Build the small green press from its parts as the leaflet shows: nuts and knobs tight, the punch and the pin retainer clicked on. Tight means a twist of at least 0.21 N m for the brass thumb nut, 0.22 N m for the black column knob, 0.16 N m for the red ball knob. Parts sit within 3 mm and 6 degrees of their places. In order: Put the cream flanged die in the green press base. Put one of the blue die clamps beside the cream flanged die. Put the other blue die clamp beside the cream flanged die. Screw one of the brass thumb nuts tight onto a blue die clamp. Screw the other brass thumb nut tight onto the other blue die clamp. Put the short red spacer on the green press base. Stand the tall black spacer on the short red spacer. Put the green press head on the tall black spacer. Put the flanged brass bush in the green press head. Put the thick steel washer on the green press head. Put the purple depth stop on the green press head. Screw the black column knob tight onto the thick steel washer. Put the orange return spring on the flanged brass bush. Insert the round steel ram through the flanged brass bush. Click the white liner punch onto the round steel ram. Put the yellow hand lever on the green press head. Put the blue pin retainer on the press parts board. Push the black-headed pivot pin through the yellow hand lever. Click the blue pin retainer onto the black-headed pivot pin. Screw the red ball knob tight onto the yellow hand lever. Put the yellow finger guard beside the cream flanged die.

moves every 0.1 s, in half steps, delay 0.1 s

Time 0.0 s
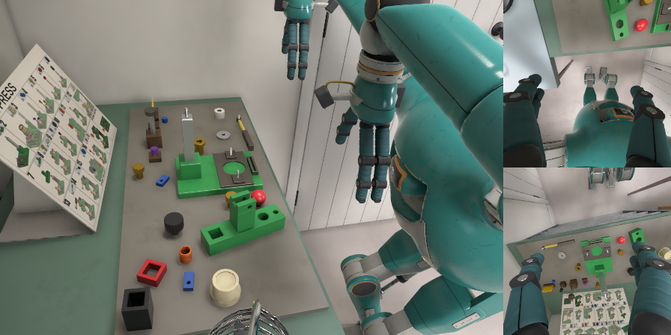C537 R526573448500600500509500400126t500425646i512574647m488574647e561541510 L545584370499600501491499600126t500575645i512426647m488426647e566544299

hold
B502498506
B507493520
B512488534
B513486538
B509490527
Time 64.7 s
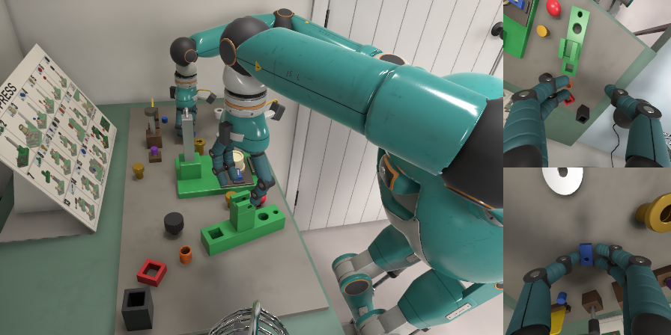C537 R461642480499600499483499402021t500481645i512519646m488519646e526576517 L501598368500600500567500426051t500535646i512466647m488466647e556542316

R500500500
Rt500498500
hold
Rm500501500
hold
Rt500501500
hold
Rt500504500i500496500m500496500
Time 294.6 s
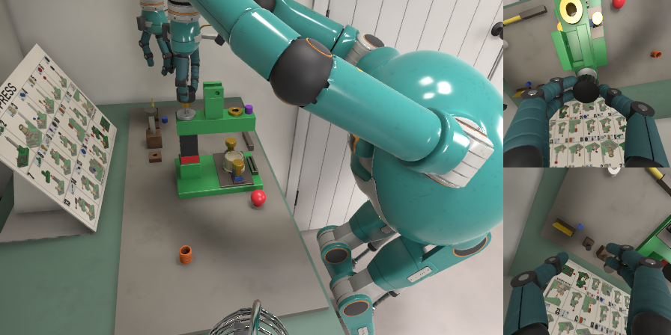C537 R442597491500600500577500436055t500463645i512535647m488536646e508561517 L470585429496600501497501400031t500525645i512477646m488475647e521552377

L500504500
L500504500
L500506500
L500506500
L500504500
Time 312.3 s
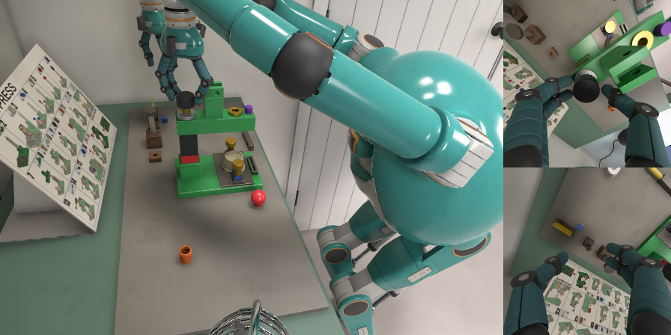C537 R442597491500600500577500436055t500463645i512535647m488536646e508561517 L470588430500600500591500457042t500530645i512471647m488471647e522550380

L500502500500512498500t500495500i500505500m500505500
L500500500500518500500t500495500i500505500m500502500
L500500500500532500500t500501500i500505500m500500499
L500500498500548502500t500501500i500505500
L500500498500566502500t500495499i500503499m500505499e498502498
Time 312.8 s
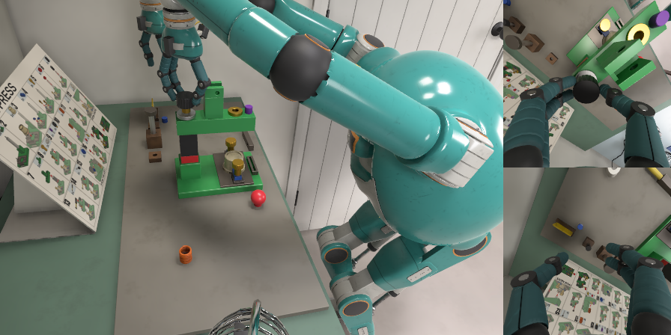C537 R442597491500600500577500436055t500463645i512535647m488536646e508561517 L470588430502600500583499444034t500526646i512476647m488474647e521551380

L500500498500578502500t500485496i500508497m500511498
L500500500500584500500t500478492i500515495m500516496
L500500500500586500500i500515495
L500500500500586502500t500484495i500512496m500511497e498502500
L500500502502584502500t500485495
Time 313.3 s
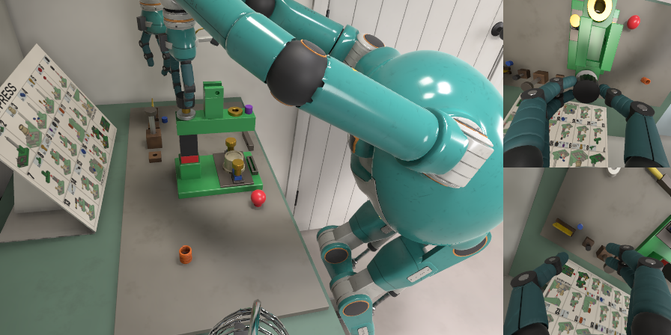C537 R442598491500600500577500436055t500463645i512535647m488536646e508561517 L470589430501600499527499404031t500525645i512477647m488476646e520553380

L500500502502580502500
L498500502500574502500t500484494i500512496m500512497
L500500502500546500500t500481493i500514495m500514496
L500500502500516500500t500479492i500516495m500515495
Lt500478492m500516495
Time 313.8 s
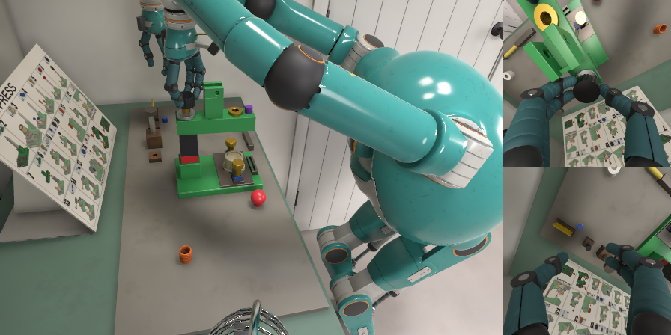C537 R442597491500600500577500436055t500463645i512535647m488536646e508561517 L470589430500600499463499407031t500525645i512477646m488476646e520555379

hold
Lt500483494i500512496m500512496
L498498504500494500500t500494498i500504499m500504499
L498498504500486500500t500501500i500499500m500499500
L498498504500470500500t500502500i500498500m500498500e504490504
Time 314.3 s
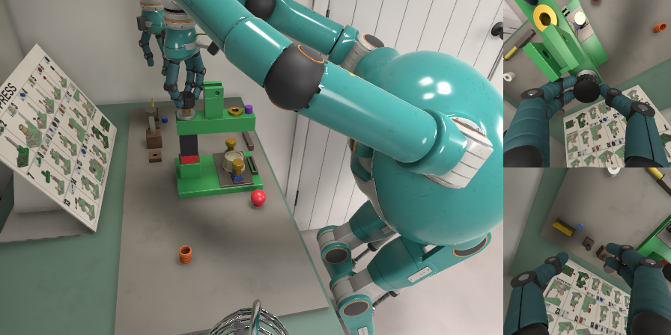C537 R442597491500600500577500436055t500463645i512535647m488536646e508561517 L470589430500600499464499407032t500526645i512477646m488476646e520555380

L500498502500452500500t500503500i500496500m500496500
L500498502500432498500t500502500i500496500m500496500
L502500500500418498500
L502500500500412500500t500501500m500499500e502490500
L500500500500410500500
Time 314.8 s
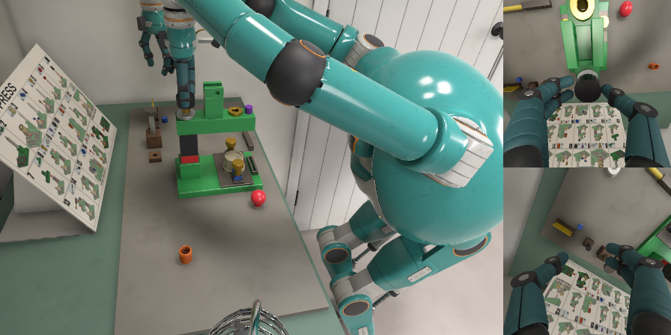C537 R442598491500600500577500436055t500463645i512535647m488536646e508561517 L470588430501600499519499402040t500530646i512473647m488472646e520553380

L500500500500410498500i500499500
L500500500500410498500e504492502
L500500500498416498500i500499500m500499500
L500500500500426498500i500499500
L500500500500454500500
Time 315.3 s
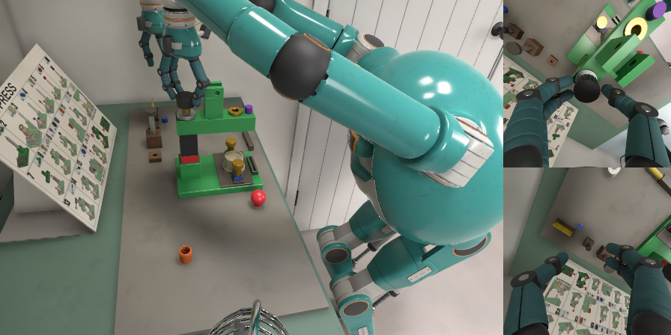C537 R442598491500600500577500436055t500463645i512535647m488536646e508561517 L470588430501600499584498446041t500530646i512472647m488472646e521551381

L500500500
hold
hold
hold
L500500498500504500500t500495500i500505500m500504500
L502500498500508500500
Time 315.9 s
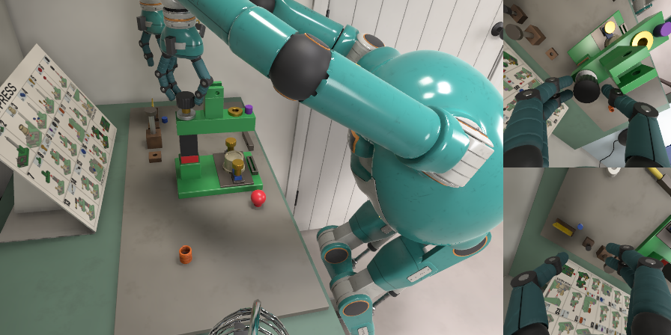C537 R442597491500600500577500436055t500463645i512535647m488536646e508561517 L470588430501600500590499457042t500530646i512471647m488471646e521551380

L502500498500512500500t500495500i500505500m500504500
L500500500500518500500t500495500i500505500m500501500
L500500500500532500500t500496499i500503499m500503500
L500500500500548500500t500488496i500509497m500509498e500500502
L500500500500564502500t500481493i500514496m500515496
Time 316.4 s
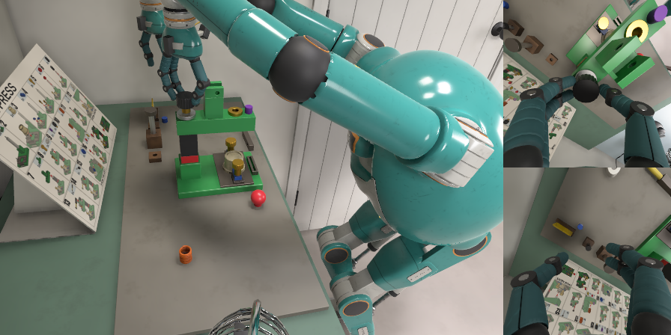C537 R442597491500600500577500436055t500463645i512535647m488536646e508561517 L470588430501600499580499440033t500525646i512476647m488474647e521552380

L498500500500578502500t500485495i500511497m500512497
L498500500502584502500t500484495i500511497m500512497
L498500500500586500500t500483494i500512496m500513496e500504500
L498500500500586500500t500481493i500513496m500514496
L498500502500584502500t500479492i500515495m500516495
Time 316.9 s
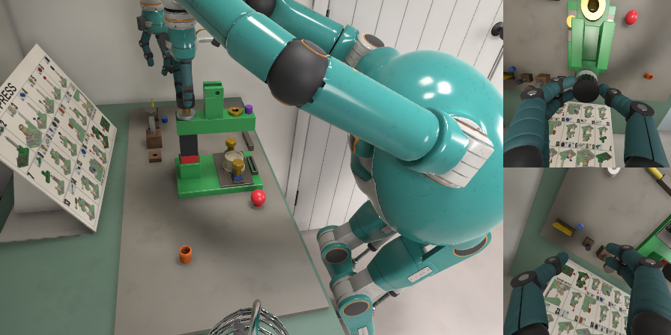C537 R442597491500600500577500436055t500463645i512535647m488536646e508561517 L470588430501600499519499402031t500524645i512477646m488475646e520553380

L498500502502582502500t500478491i500516495m500517495
L498500502500574502500e500502500
L498500502500546500500
hold
hold
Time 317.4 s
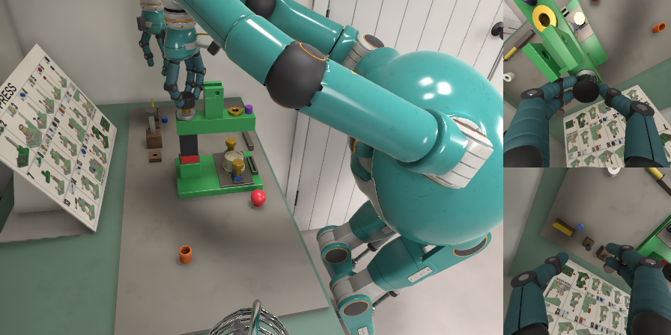C537 R442597491500600500577500436055t500463645i512535647m488536646e508561517 L470589429500600499462499408031t500524645i512477646m488475646e520554379

hold
hold
L500498504500494502500t500489497i500508498m500509498
L500498506500486502500t500499500i500501500m500501500
L498498506502470500500t500501500i500498500m500498500
L498498504502452500500t500502500i500497500m500497500
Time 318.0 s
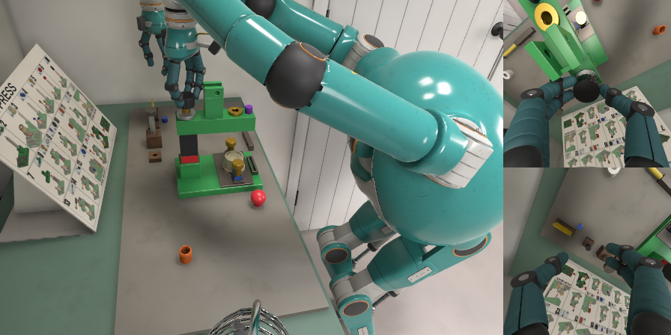C537 R442597491500600500577500436055t500463645i512535647m488536646e508561517 L470588430500600499468499405033t500526646i512477646m488475647e520554379

L500500504500432500500t500502499i500496500m500496500
L502500502500416498500m500497500e504490502
L502500502500410498500t500501499
L500500500500410498500
L500502500500410498500
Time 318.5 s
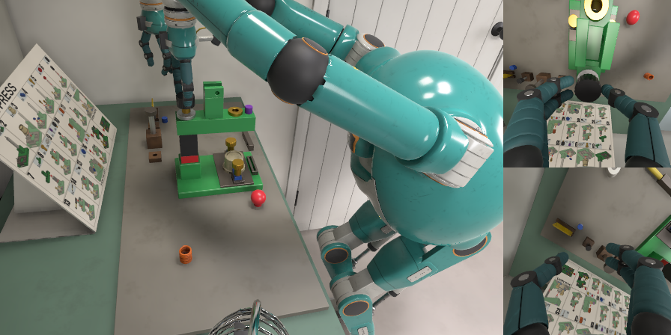C537 R442597491500600500577500436055t500463645i512535647m488536646e508561517 L470588430500600499536499407040t500530645i512473646m488471647e521552380

L500500500500410498500e508490498
L502500500500416500500i500499500
L502498500500426500500
L500500500500454500500t500500501i500498500
hold
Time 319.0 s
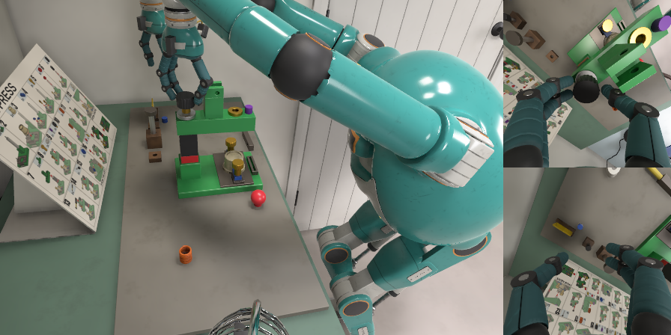C537 R442597491500600500577500436055t500463645i512535647m488536646e508561517 L470588430500600500589500455041t500530645i512472647m488471647e521551380

Li500499500
hold
hold
L500502500500504498500t500495500i500504500m500504500
L502502498500508498500i500505500m500505500
L502502498500512500500t500494500i500505500m500505500
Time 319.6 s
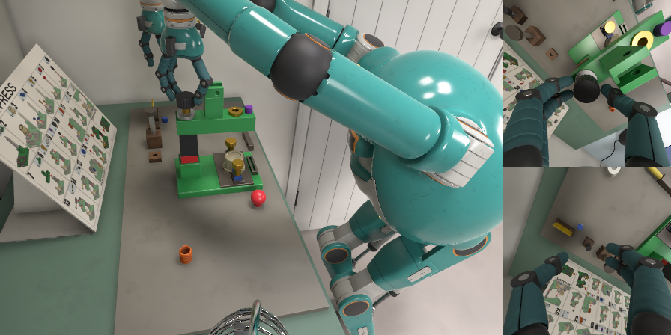C537 R442598491500600500577500436055t500463645i512535647m488536646e508561517 L470589430501600500590499456038t500528646i512472647m488473647e521551380

L500500498500518500500t500499500i500505500m500501500
L500500498500532500500i500505500
L500500500500548500500t500491497i500506498m500507498
L500500500500566500500t500483494i500511496m500512496e502500500
L500500500502578502500t500483494i500511496m500512496
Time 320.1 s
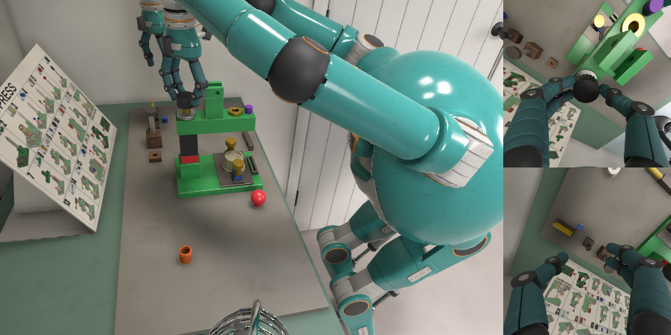C537 R442598491500600500577500436055t500463645i512535647m488536646e508561517 L470589430501600499573499431032t500525646i512476647m488475646e521552380

L500498500502584502500i500511497m500511497
L500498500500586502500
L498498502500586502500
L498498502500584502500t500483494i500512496m500512497e498502504
L500498502500580502500t500481493i500513496m500514496
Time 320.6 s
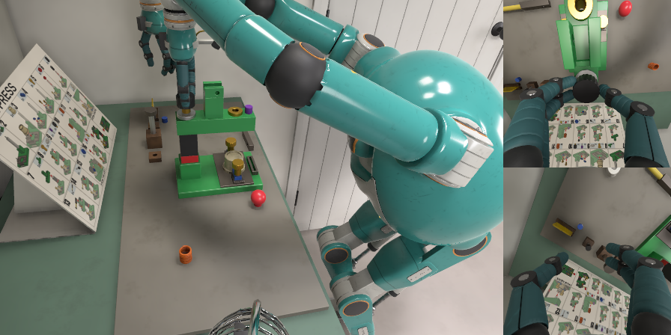C537 R442598491500600500577500436055t500463645i512535647m488536646e508561517 L470589430501600499503499400031t500524645i512477646m488476646e520554379

L500498502500572502500t500479492i500515495m500515496
L500498502502546500500t500478491i500516495m500516495
hold
hold
L500498504500500500500
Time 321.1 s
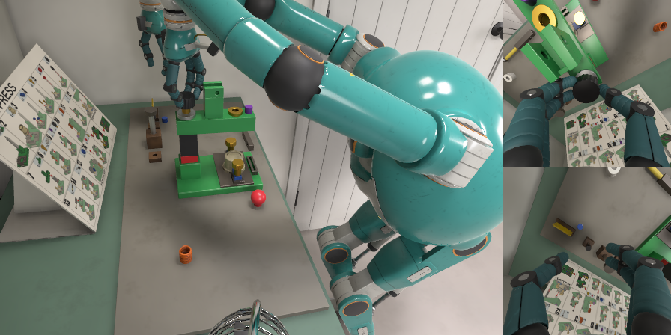C537 R442597491500600500577500436055t500463645i512535647m488536646e508561517 L470589430500600499462500408030t500524645i512477646m488476646e520555379

hold
hold
L500496504500494500500t500483495i500512497m500512497
L500496506500486502500t500494498i500504499m500504499
L500496506500470502500t500501500i500499500m500499500
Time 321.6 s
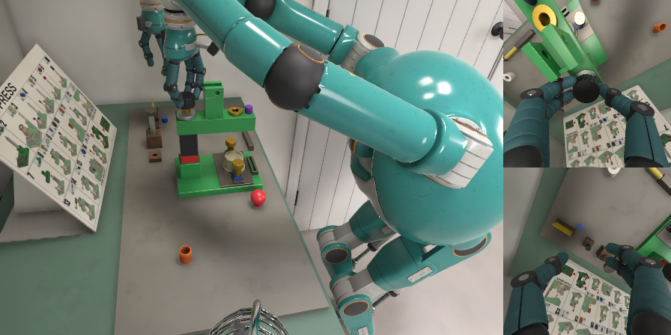C537 R442597491500600500577500436055t500463645i512535647m488536646e508561517 L470589430500600499464499407031t500525645i512477646m488476646e520555380

L500496504502452500500t500502500i500498500m500498500e504488502
L500498504502430498500t500502500i500496500m500496500
L502498502500416498500t500501499i500496500
L502500502500410498500
L500500500500410498500
